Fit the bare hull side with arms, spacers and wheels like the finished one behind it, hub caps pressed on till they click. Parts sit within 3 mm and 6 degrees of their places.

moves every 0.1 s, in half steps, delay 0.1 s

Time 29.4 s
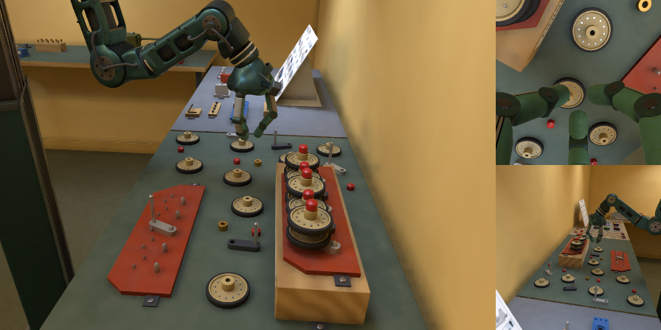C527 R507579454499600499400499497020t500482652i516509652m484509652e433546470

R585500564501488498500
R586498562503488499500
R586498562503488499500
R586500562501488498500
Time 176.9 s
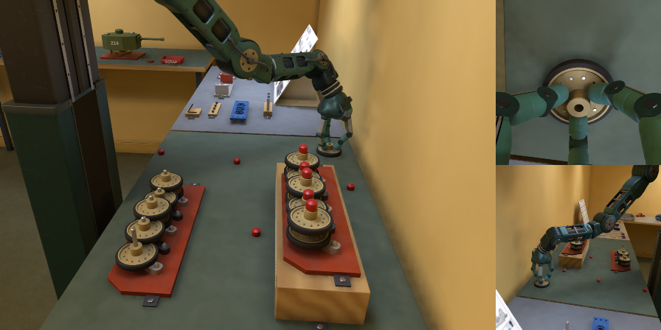C527 R564615517500600500408500538020t500482653i516509653m484509653e495545486

Rt500501500i498499499m502499499
Rt500505497i492495495m509495495
R498498499500498500500t500509495i487493492m515492493
R495488492500496500500i487493493
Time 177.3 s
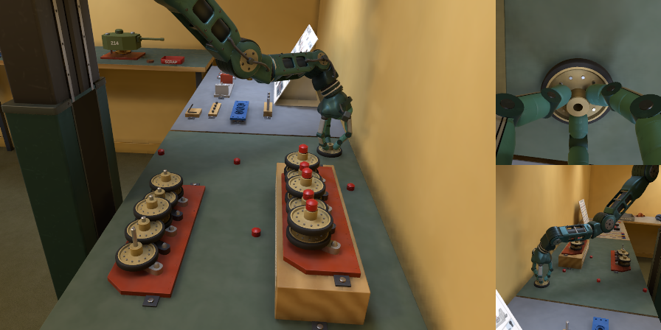C527 R564615517500600500407500538016t500484652i514508653m485509652e495546486

R492474482500494500500t500509496
R488464474502492501500
R485458471502490501500t500510495i487493493m514492493
R480446463500486500500t500511495i485492492m515491492
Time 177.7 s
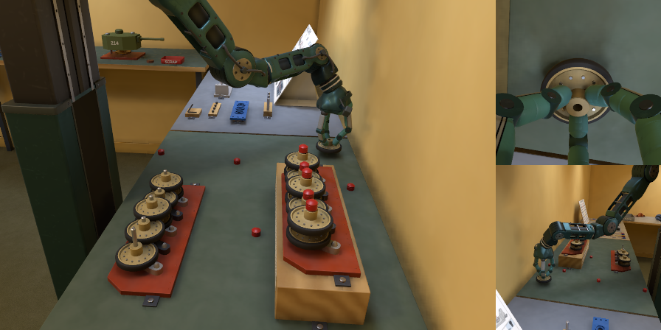C527 R561608512500600500405500532016t500484652i514508652m485508653e490551481

R475434452500484500500t500512494i484491491m517490491
R472428445500484500500t500513494i483491490m517490490
R468426441499484502500
R467428439499486502500m517490490
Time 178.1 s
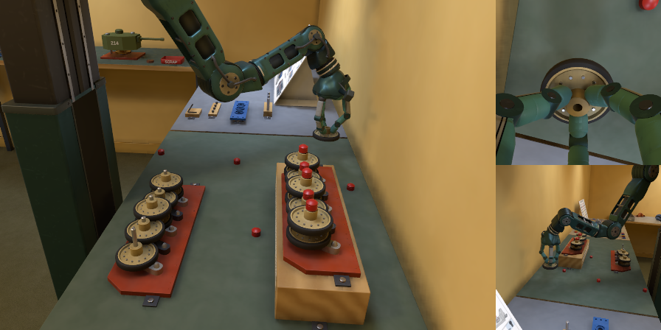C527 R555592501500600500402500520015t500484652i514508652m486508653e484557473

R468432437500486500500
R467436432500488500500
R465440427
R464448425
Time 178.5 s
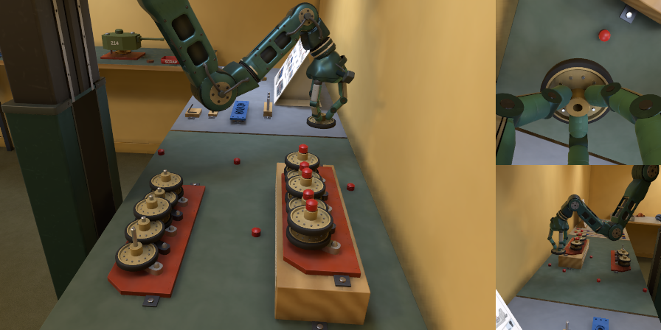C527 R547578486501600501401500512015t500484652i514508652m486508653e481560467

R465454421
R466464415499506502500
R467472411499514502500
R467480411500520500500
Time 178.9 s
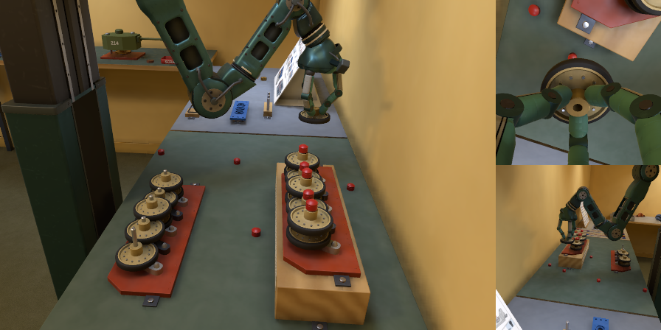C527 R540570467500600501401500517015t500484652i514508652m486508653e479562460

R468486409498524499500
R466492408497528501500
R464498408499532502500
R463502410499534502500
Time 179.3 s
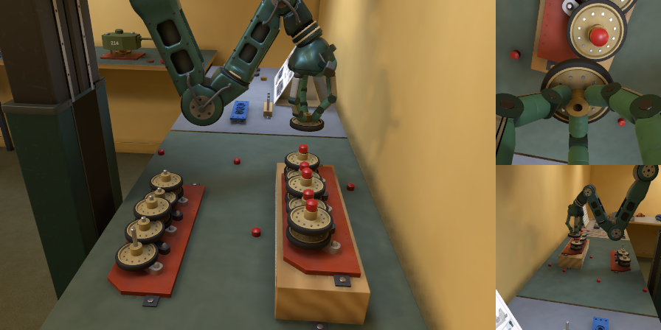C527 R532568447500600501407500537015t500484652i514508652m486508653e475563453

R461502411499534502500
R455504413499536502500
R450506415497540501500
R445508418497540501500
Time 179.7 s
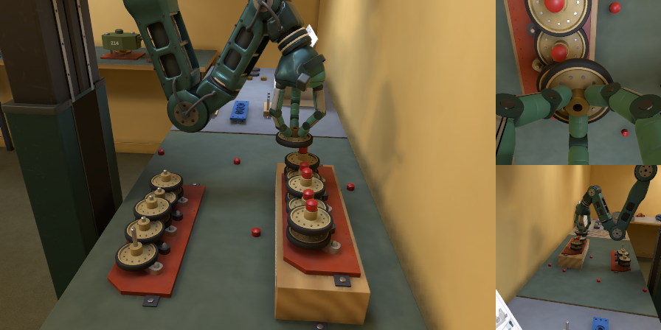C527 R522570428500600501421499561015t500484652i514508652m486508653e470565447

R442510421499542502500
R438512426499544502500
R435514429497544501500
R431518434497546501500
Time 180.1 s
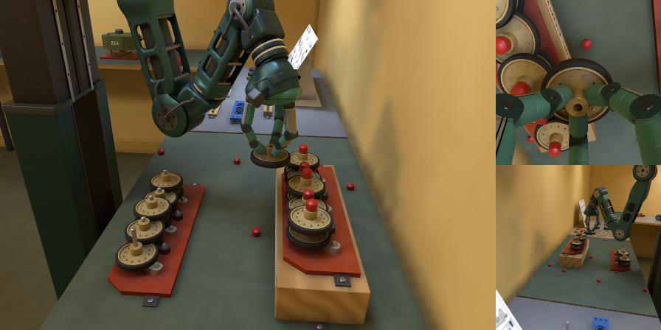C527 R508572411499600501445499583015t500484652i514508652m486508653e463566445

R426520441498548499500i484491491m517489490
R424522446498548499500
R420526451499550502500
R418530457499550502500
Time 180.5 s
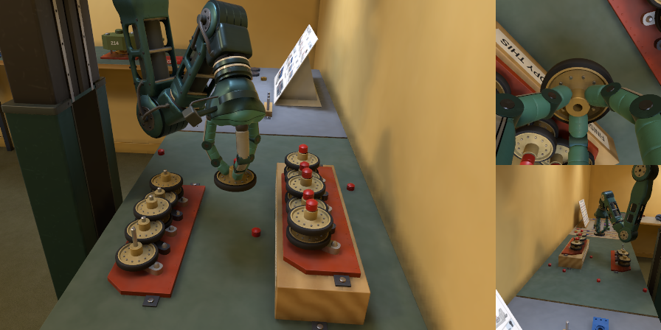C527 R491577399500600501479499598015t500484652i514508652m486508653e454567446

R416534462497548501500
R414536468497544501500
R414538474499540502500
R412536478499532502500
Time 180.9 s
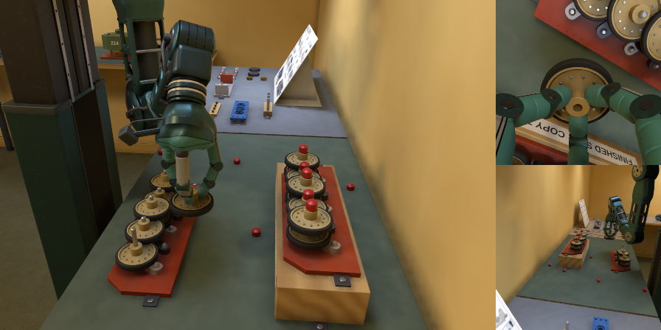C527 R472585392500600501513499599015t500484652i514508652m486508653e447568453

R415532481497522501500
R425524485t500513493i484492491m517489490
R438514490499498502500i484492491m517489490
R456506492499492502500i484492491m517489490
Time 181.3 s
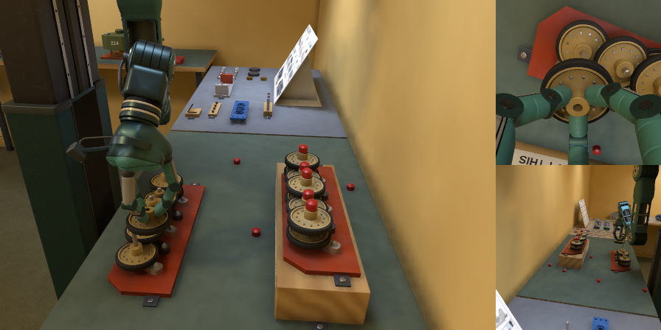C527 R455591388500600501522499597015t500485652i514508652m486508653e446567460

R474502495499492502500i484492491m517489490
R488500498i484492491m517489490
Ri484492491m517489490
Ri484492491m517489490
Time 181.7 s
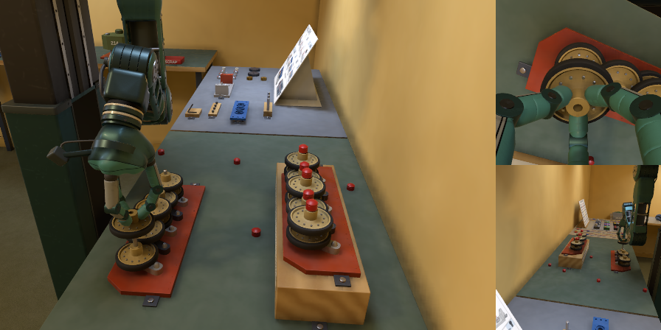C527 R452591388500600500519500598015t500485652i514508652m486508653e447567461

Ri484492491m517489490
Ri484492491m517489490
R500500504i484492491m517489490
R500504506i484492491m517489490
R499504504i484492491m517489490
R499506502i484492491m517489490
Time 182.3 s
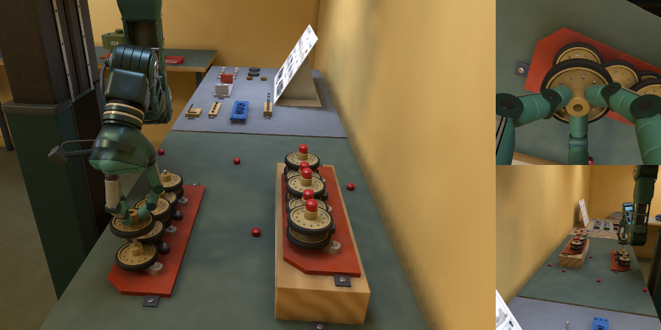C527 R452592388500600500519500598015t500485652i514508652m486508653e446567462

R500510500i484492491m517489490
R500514500i484492491m517489490
R500514500i484492491m517489490
R499514502i484492491m517488490
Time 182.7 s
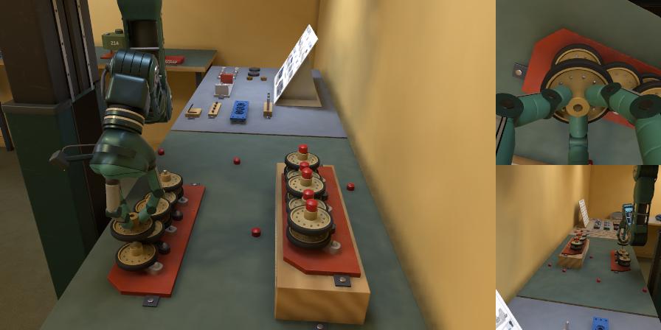C527 R452594388500600500519500598015t500485652i514508652m486508653e446567464

Ri484492491m517488490
R500502500i484492491m517488490
Rt499513494i484492491m517488490
Rt499513494i484492491m517488490
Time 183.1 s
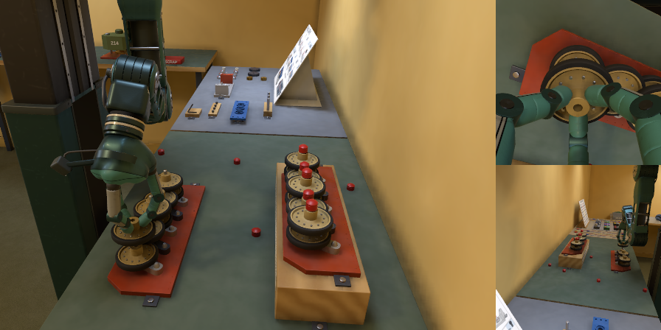C527 R452596389500600500519500598015t500485652i514508652m486508653e446567464

R500500500t499513494i484492491m517488490
R500506500i484492492m517488490
R500512500t499513493i484492491m517488489
R500522500t499513493i484492491m517488490
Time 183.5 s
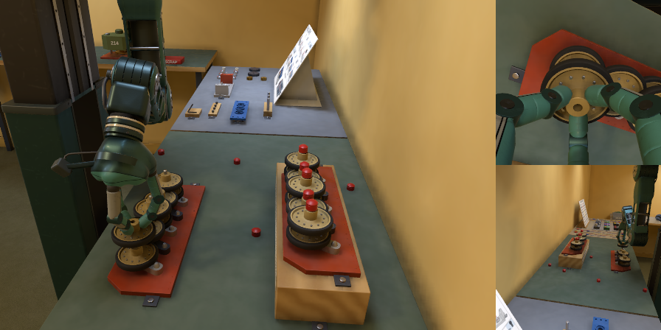C527 R452597388500600500519500598015t500484652i514508653m486508653e446567465

R500530500t500510495i487494494m513491493
R500526500t500503499i496498498m504497498
R500516500t500499500i501500500m499500500
Rt500499500
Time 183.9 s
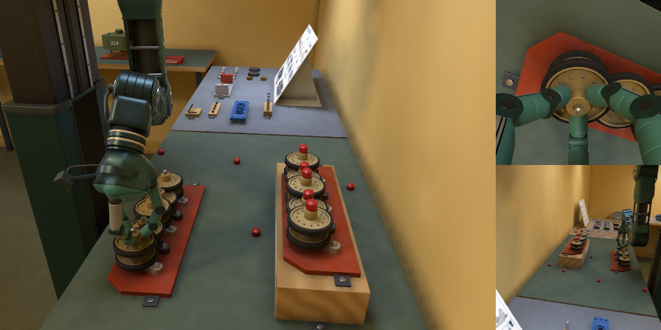C527 R452602388500600500519500598018t500483652i515508653m485509653e446567467

Rt500498500i501501500m499501500
Rt500498500i502501500m498501500
R500502500t500495500i505503500m496503500
Ri505503500m495503500
Ri505503500m495503500
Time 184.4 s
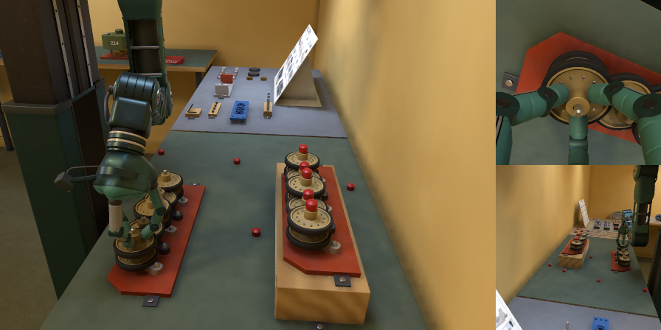C527 R452603388500600500519500598024t500479652i518510653m482510652e446566467

Ri504502500
R504500501500498500500
R515496506500496500500
R527490508502492501500i499499500
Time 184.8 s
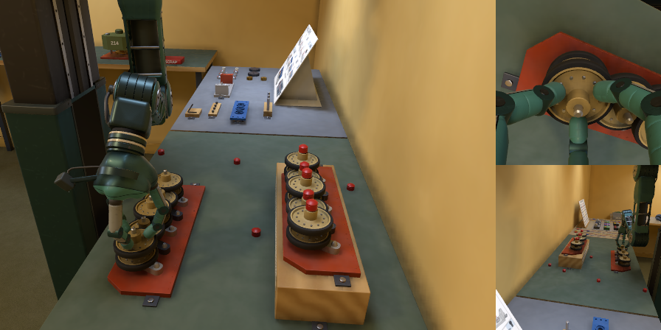C527 R452603389500600500518500598032t500477652i522513653m479512652e445566468

R540484513504488501500m501499500
R554476520504484500500i498499500
R569468528504476500500
R579462534502470501500
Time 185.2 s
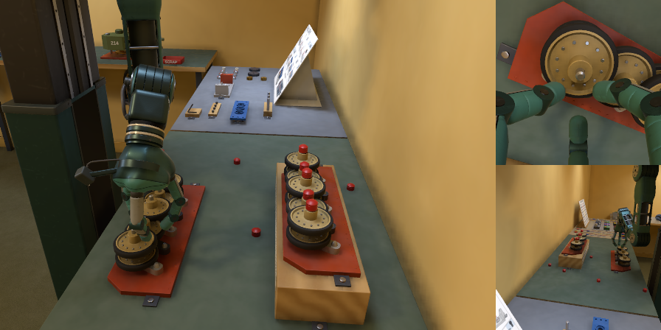C527 R462598393499600503507497600030t500477652i520512653m479512652e443567465

R582458537500464500500
R580456538499462497500
R581454534498462495500
R584452533496464494500
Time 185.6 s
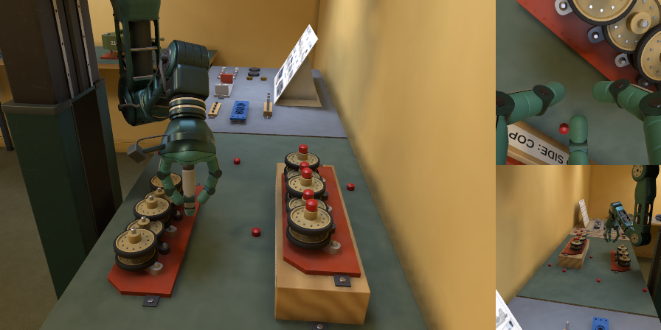C527 R480589401498600501480499598030t500477652i520512653m480512652e443567458

R585454529494468493500
R586460528494476493500
R588466528495484492500
R589470531496488492500
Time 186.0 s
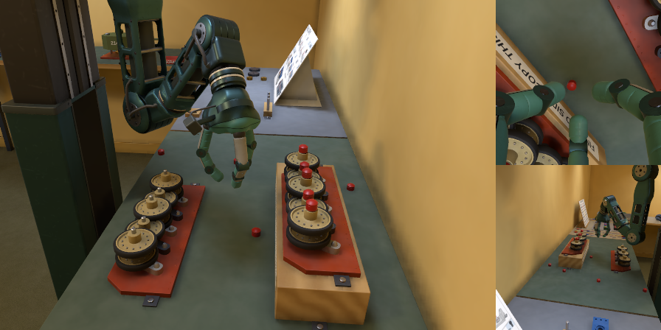C527 R499580407503600496460505591030t500477652i520512653m480512652e451568451

R589476535498494493500
R590482538498500493500
R589486542500506496500
R587492547500510496500
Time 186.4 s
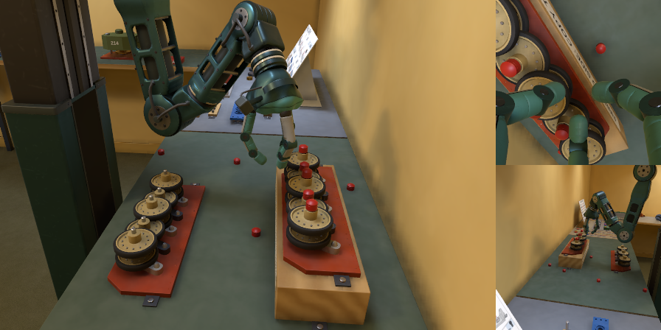C527 R519575415507600494458509590030t500477652i520512653m480512652e466566448

R586500551501512498500
R583508552501516498500
R580516553500520500500
R577526556502520501500
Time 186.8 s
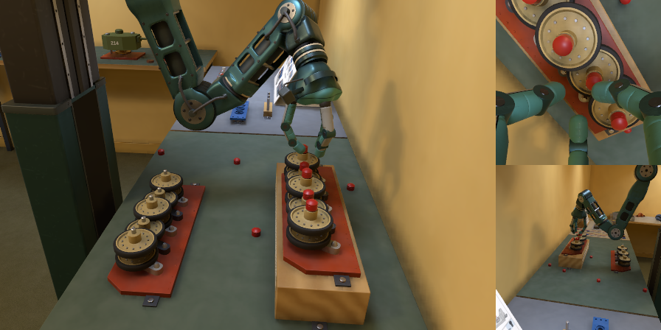C527 R538575426507599493468509594030t500477652i520512653m480512652e479562451

R572534559502522501500
R568542559500524500500
R561550559500522500500
R553558558500520500500
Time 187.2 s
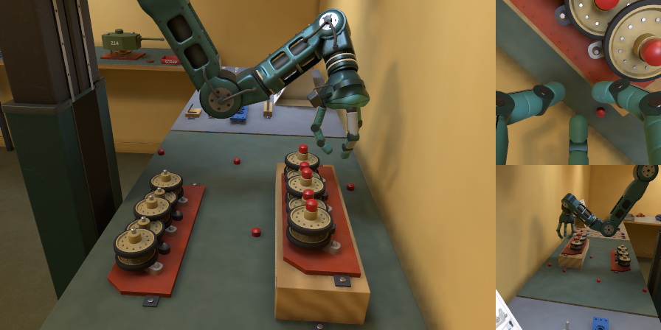C527 R553584439505600492485509598030t500477652i520512653m480512652e490557457

R544564559501516496500
R538568559500514494500
R533570559501510492500
R527564555501506492500
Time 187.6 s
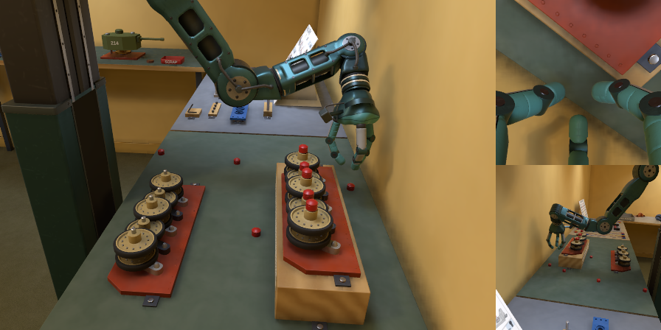C527 R563598452506599491497509599030t500477652i520512653m480512652e496552463

R518552543503504493500
R512540532502502494500
R506528524501500496500
R504520517501500496500
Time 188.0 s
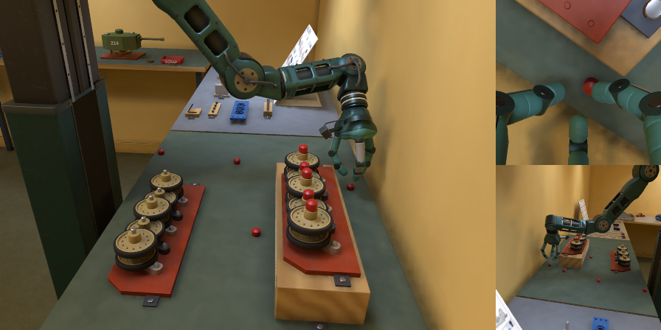C527 R567609461510599491500509600030t500477652i520512653m480512652e498551466

hold
hold
R500500500
hold
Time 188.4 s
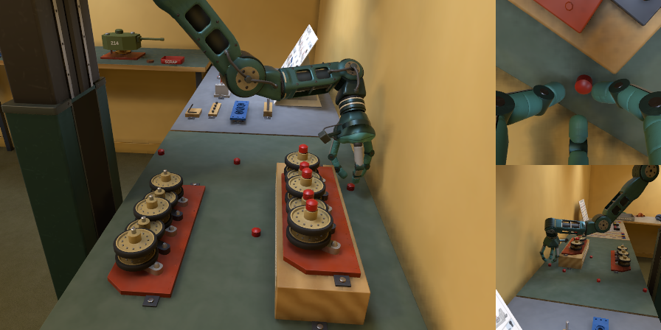C527 R568611462512599492500508600030t500477652i520512653m480512652e498550467

hold
R498510499
R497520501
R497526501
R499526502t500503500i497499500m502499500
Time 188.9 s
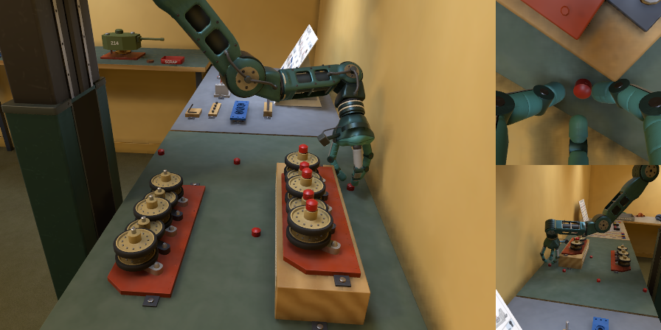C527 R567614463511599492500508600030t500477652i520512653m480512652e498550467

R500520500t500505500i496497500m504498500
R500510500t500505500i495497500m504498500
Rt500505500i495497500m504498500
Rt500505500i495497500m504498500
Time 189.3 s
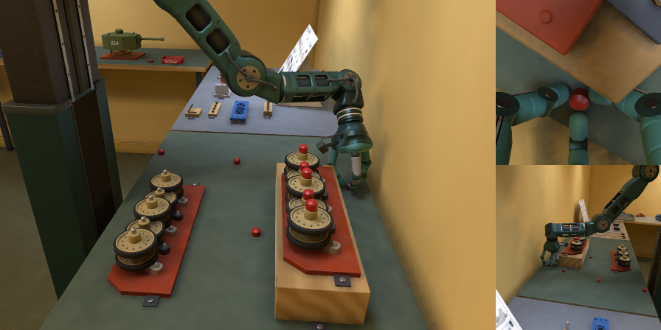C527 R567617463511599492500508600021t500482652i516509653m483510652e498550467

R500500500t500505500i495497500m504498500
Rt500501499i498499499m501499499
Rt500504497i493496496m506496496
R500500500t500509496i489493493m511493494
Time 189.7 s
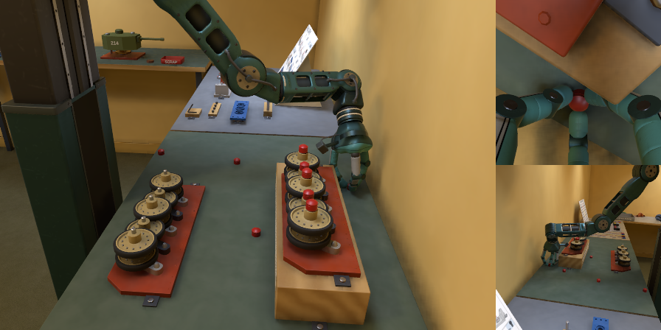C527 R567617463512599492500508600016t500484653i513508653m484509653e498550467

R500494500t500511495i486492492m514492493
R500488500
R500484500
R500484500
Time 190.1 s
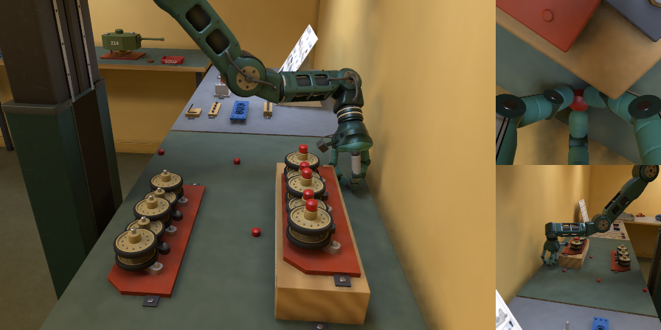C527 R567616463511599492500508600004t500490650i508505650m490506650e498550467

R500486500t500505498
R500486500t500496503i504502504m495503504
Rt500499503i502501504m498501504
Rt500501502i500500502
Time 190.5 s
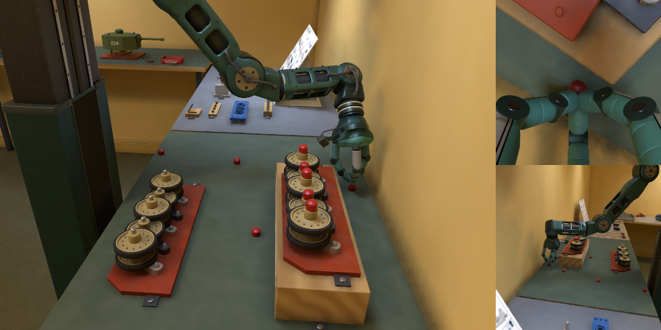C527 R567613463512599492500508600003t500490651i508504651m491505651e497551467

Rt500504501i497498501m503498501
Rt500505500i496497500m504498500
Rm505497500
Rt500504498i495497497m504498498
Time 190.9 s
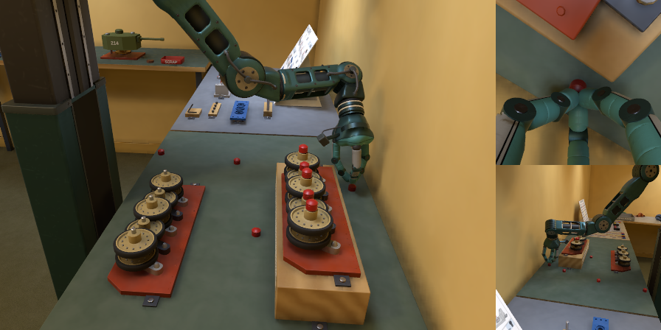C527 R567613463511599492500508600000t500492653i507504654m492505654e497551467

Rt500505497i493496496m506497496
Rt500501498i497498497m502499497
R501498498503498503500t500492499i506504499m494504499
R503496497504496506500t500486500i512507499m488507500
R504494495504494506500t500486500i513507500
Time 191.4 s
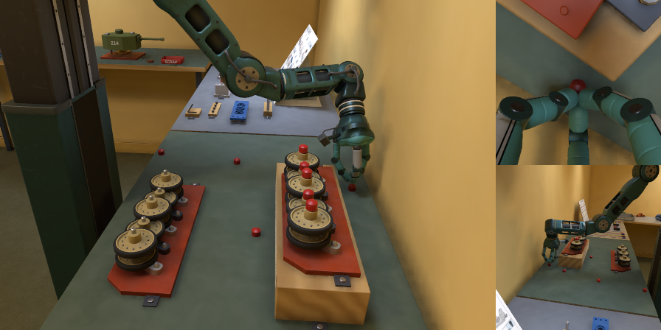C527 R567612463509599494498506600011t500485652i511506652m488507652e498550466

R504494495504494506500
R503494497505494508500m496502500
R503494499505496508500
R501496496504498506500
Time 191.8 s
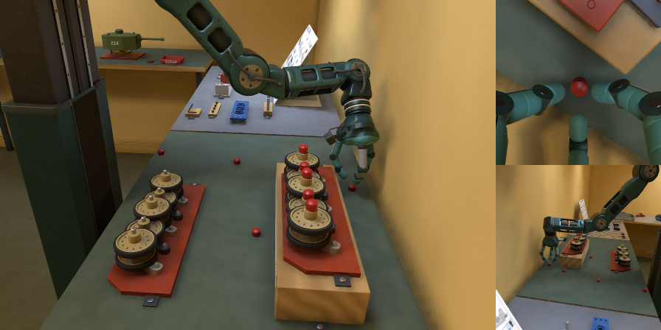C527 R568611462504600498494502600030t500477652i520512653m480511652e501548465

R501498498
hold
hold
hold
R500512500
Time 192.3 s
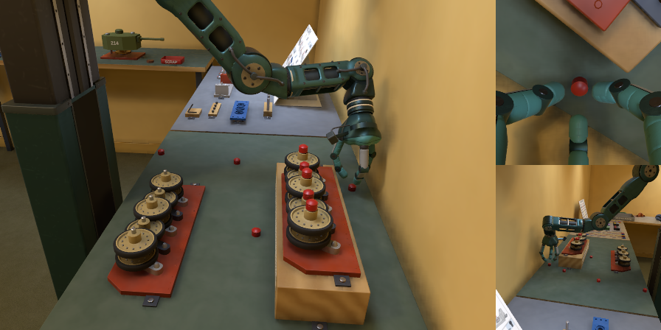C527 R568611462503600499494501600030t500477652i520512653m480512652e501548465

R500524500
R500530500
R500530500t500502500i497499500m502499500
R500522500t500505500i496497500m504498500
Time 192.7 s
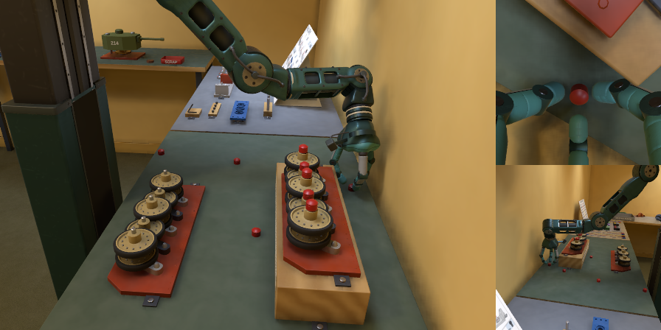C527 R568617462503600499493501600029t500477652i520511653m480512652e502547465

R500510500
R500504500t500505500i495497500m504498500
Rt500505500i495497500m504498500
Rt500505500m504498500
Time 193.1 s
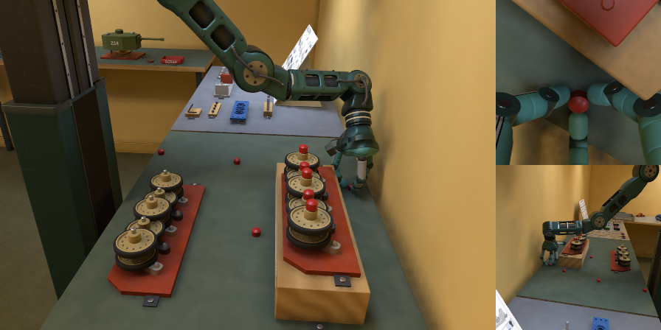C527 R568618462503600499494501600018t500483652i515508653m484509653e502547465

Rt500502500m502499500
Rt500503498i494497497m505497497
Rt500507496i489494494m510494494
R500496500t500511494i486492491m514492491
R500488500t500510495m513493493
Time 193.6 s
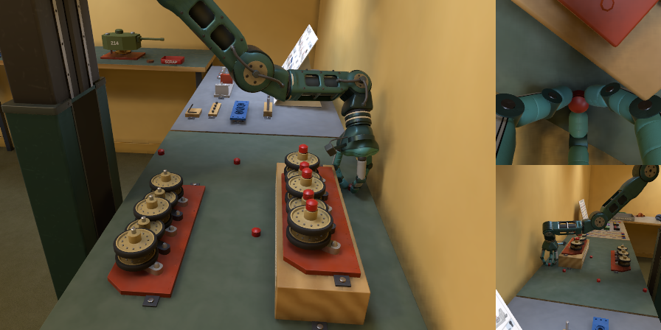C527 R568618462503600499494501600014t500485652i513508652m486508652e502547465

R500484500
R500484500i487493493
R500484500
R500486500500498500500
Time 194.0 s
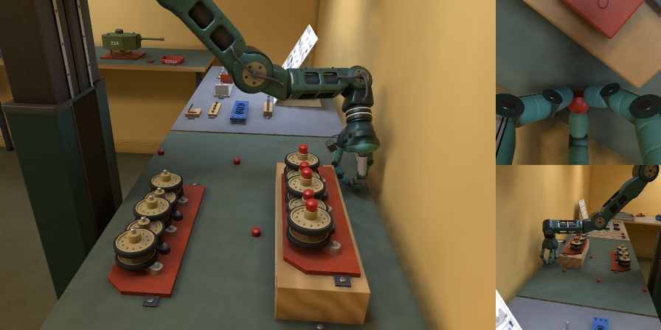C527 R568615462503600499494501600014t500485652i513507652m486508652e502548465

R500492500
hold
hold
hold
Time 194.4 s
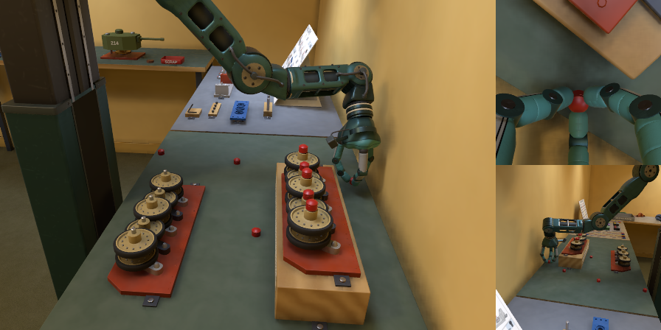C527 R568613462503600499493501600013t500486652i513507652m486508652e501548465

R500490496501500503500
R498474489502500507500
R493450467502502505500
R486430446
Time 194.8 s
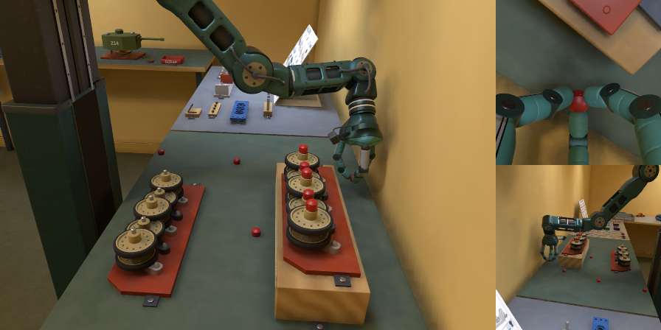C527 R567607459500600500493500600013t500486652i513507652m486508652e501548463

R478426428501502498500
R474428420499502497500
R472430419499502497500
R470430419499502497500
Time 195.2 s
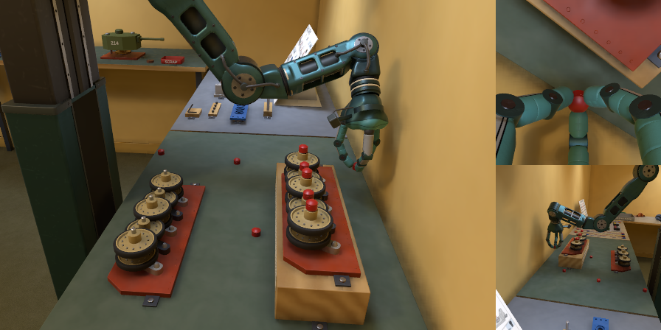C527 R562591442502600500495500600013t500486652i513507652m486508652e497552456

R466430419499502497500
R463432422499502497500
R458442418496502499500
R450456415
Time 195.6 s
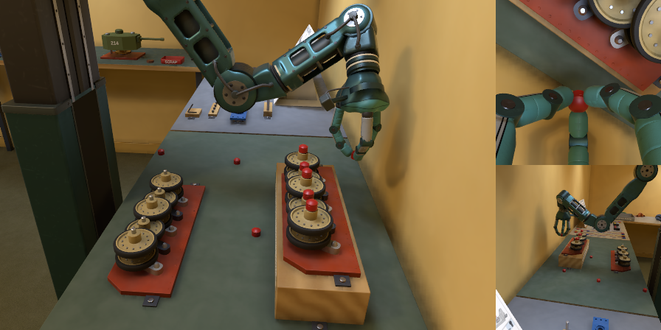C527 R554576424505600499496501600013t500486652i513507652m486508652e495554448

R440476414
R434492414499500502500
R426498417500500504500
R420500423500500506500
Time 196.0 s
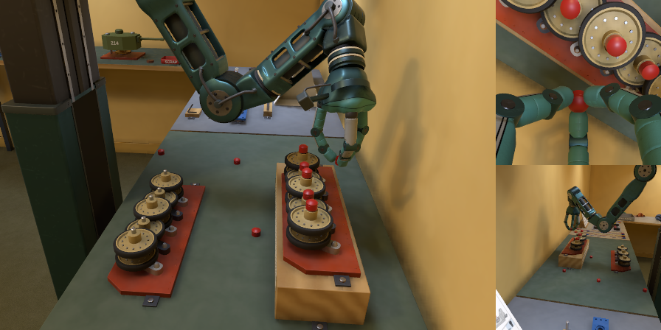C527 R539573405503600499496501600013t500486652i513507652m486508652e488557439

R414502432500498506500
R410500439502498505500
R402500449
R397500455499502502500
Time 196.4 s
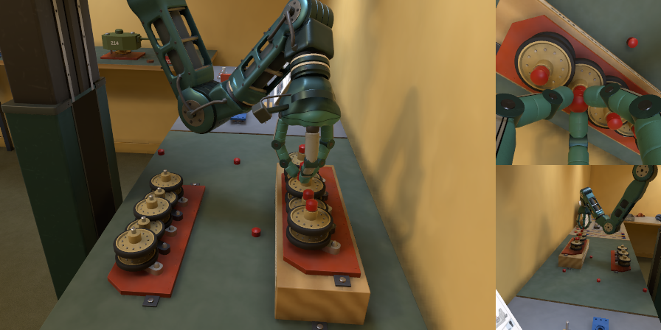C527 R519573391500600500495500600013t500486652i513507652m486508652e477561434

R395500465
R393500473499504502500
R391500483499506502500
R389500489500506500500
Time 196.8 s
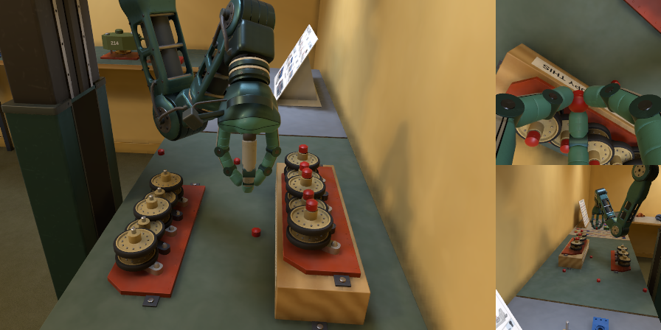C527 R495573385500600500498500600013t500486652i513507652m486508652e464564435

R389504495500508500500
R391512500499512502500
R397530507499514502500
R402548511499514502500
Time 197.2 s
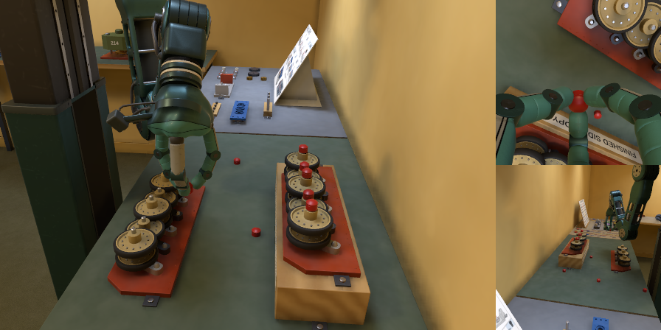C527 R471576385501600500506500600013t500486652i513507652m486508652e452567443

R410560513499516502500
R418562514499516502500
R438550513499512502500
R460534509500510500500
